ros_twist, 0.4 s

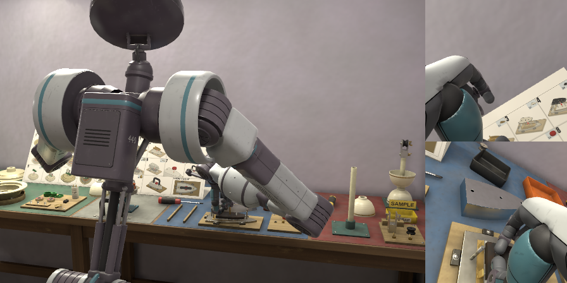R 626 -51 36, -1 0 -100, 97 -22 -1, 0, tips 24 45 132, 27 71 135, 9 54 90. L 845 302 342, 36 4 -93, -93 -10 -36, 39, tips 22 -17 145, 22 -99 147, 9 -54 92. Base. Camera -988 -625 677, 92 35 -20, 36 -93 0

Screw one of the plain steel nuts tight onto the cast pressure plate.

right_twist: {linear: {x: 0.006, y: 0.000, z: -0.002}, angular: {x: 0.00, y: 0.03, z: 1.58}}
right_gripper: {position: 0.002}
right_thumb: {thumb_x: -0.001, thumb_y: -0.008, thumb_z: -0.001}
right_index: {index_x: 0.000, index_y: 0.008, index_z: 0.000}
right_middle: {middle_x: 0.000, middle_y: 0.000, middle_z: 0.000}
left_twist: {linear: {x: 0.000, y: 0.000, z: 0.000}, angular: {x: 0.00, y: 0.00, z: 0.00}}
left_gripper: {position: 0.039}
left_thumb: {thumb_x: 0.000, thumb_y: 0.000, thumb_z: 0.000}
left_index: {index_x: 0.000, index_y: 0.000, index_z: 0.000}
left_middle: {middle_x: 0.000, middle_y: 0.000, middle_z: 0.000}
cmd_vel: {linear: {x: 0.000, y: 0.000}, angular: {z: 0.000}}
